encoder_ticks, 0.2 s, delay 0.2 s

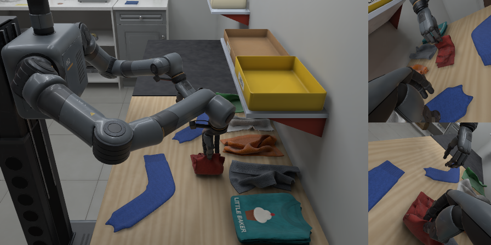R joints 56 48 -56 90 91 -73 -50, 580 -118 85, 2 -20 -98, -10 97 -20, 0, tips 18 42 122, 25 58 125, 6 58 125, -13 52 121. L joints 11 45 -22 125 49 -71 0, 507 161 95, 0 0 -100, -71 70 0, 36, tips 17 -21 123, 26 -73 125, 6 -73 124, -15 -74 121. Torso joints 680. Base. Camera 477 -1061 782, 1 86 -51, 100 -1 0
2684,2590,1412,3075,3082,1213,1483,0,18,42,122,25,58,125,6,58,125,-13,52,121,2171,2562,1795,3468,2609,1238,2048,36,17,-21,123,26,-73,125,6,-73,124,-15,-74,121,680,0,0,2048

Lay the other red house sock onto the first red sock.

2742,2530,1344,3069,3016,1178,1530,0,23,74,104,23,37,114,6,46,119,-13,51,121,2131,2547,1800,3501,2492,1223,2186,35,17,-21,123,26,-73,125,6,-73,124,-15,-74,121,681,0,0,2048
